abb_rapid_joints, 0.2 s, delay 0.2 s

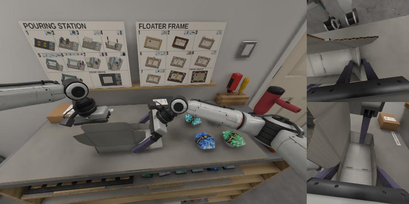R joints 65 40 -72 104 91 -56 -27, 466 2 870, 9 69 -72, 99 -12 0, 120. L joints 106 34 -111 93 106 -74 -133, 490 151 875, -2 -8 -100, 13 99 -8, 40. Torso joints 304. Base. Head -12 35. Camera 156 -17 1290, 80 -16 -58, -20 -98 0
T_ROB_R: MoveAbsJ [65.3,40.0,-71.7,104.5,90.8,-56.0,-27.2], vmax, fine, tool0;
T_ROB_R: g_MoveTo 119.5;
T_ROB_L: MoveAbsJ [105.8,34.2,-111.5,92.8,106.3,-74.0,-133.5], vmax, fine, tool0;
T_ROB_L: g_MoveTo 39.8;
Set_torso [304.3];
Set_base [0.0,0.0,0.0];
Set_head [-11.5,35.5];

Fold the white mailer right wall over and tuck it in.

T_ROB_R: MoveAbsJ [65.3,40.0,-71.7,104.4,90.9,-56.0,-27.2], vmax, fine, tool0;
T_ROB_L: MoveAbsJ [106.8,32.1,-112.6,92.9,104.1,-76.1,-131.0], vmax, fine, tool0;
T_ROB_L: g_MoveTo 13.8;
Set_head [-11.4,35.5];
